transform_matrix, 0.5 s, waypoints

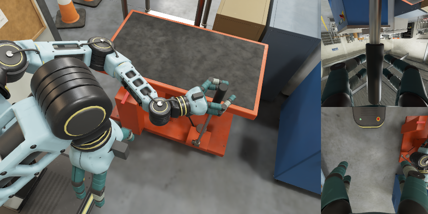R 470 69 1029, 0 0 -100, 0 100 0, 112, tips 19 -66 131, 19 66 131, -19 66 131, -19 -66 131. L 669 436 868, 79 62 0, -61 78 11, 37, tips 19 28 130, 19 -25 130, -19 -25 130, -19 25 130. Camera 602 -30 1460, -16 50 -85, 94 34 3
right matrix: -1.000 0.000 -0.001 0.470 0.000 1.000 -0.002 0.069 0.001 -0.002 -1.000 1.029; gripper: 0.112; thumb: 0.019 -0.066 0.131; index: 0.019 0.066 0.131; middle: -0.019 0.066 0.131; ring: -0.019 -0.066 0.131
left matrix: -0.067 -0.615 0.786 0.669 0.086 0.781 0.619 0.436 -0.994 0.109 0.000 0.868; gripper: 0.037; thumb: 0.019 0.028 0.130; index: 0.019 -0.025 0.130; middle: -0.019 -0.025 0.130; ring: -0.019 0.025 0.130

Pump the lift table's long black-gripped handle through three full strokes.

left matrix: -0.066 -0.609 0.790 0.672 0.082 0.786 0.613 0.440 -0.994 0.105 -0.001 0.868; gripper: 0.044; thumb: 0.019 0.030 0.131; index: 0.019 -0.029 0.131; middle: -0.019 -0.029 0.131; ring: -0.019 0.029 0.131
